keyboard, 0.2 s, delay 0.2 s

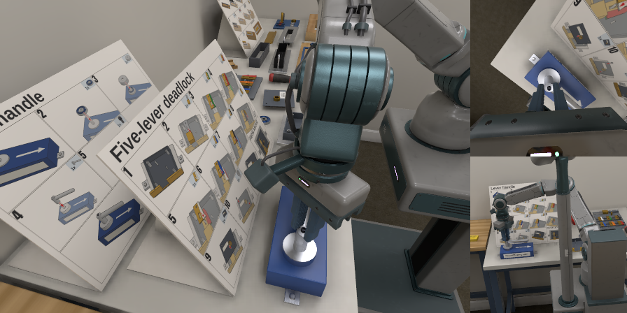R 97 339 247, -1 100 1, -56 -1 83, 16. Base. Camera 452, -1 64 77, 100 2 0

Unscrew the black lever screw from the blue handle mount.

> e24
